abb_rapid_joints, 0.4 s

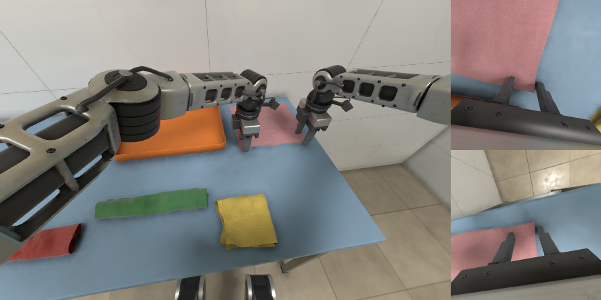R joints 86 36 -104 64 -86 73 -71, 558 -271 16, 1 0 -100, -99 -15 -1, 47. L joints 85 -12 -108 40 -81 75 -30, 527 -64 16, 1 0 -100, -99 -15 -1, 46. Torso joints 352. Base. Head 0 49. Camera 118 0 442, 66 0 -75, 0 -100 0
T_ROB_R: MoveAbsJ [85.9,36.2,-103.9,64.1,-86.1,73.4,-70.7], vmax, fine, tool0;
T_ROB_R: g_MoveTo 47.2;
T_ROB_L: MoveAbsJ [84.7,-12.1,-107.5,39.7,-81.1,75.5,-30.1], vmax, fine, tool0;
T_ROB_L: g_MoveTo 45.8;
Set_torso [351.7];
Set_base [0.0,0.0,0.0];
Set_head [0.0,48.7];

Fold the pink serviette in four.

T_ROB_R: MoveAbsJ [85.6,36.1,-103.9,63.9,-86.2,73.1,-70.7], vmax, fine, tool0;
T_ROB_L: MoveAbsJ [84.5,-12.2,-107.6,39.3,-81.2,75.3,-30.3], vmax, fine, tool0;
Set_base [-0.1,0.0,0.0];
Set_head [-0.1,48.7];
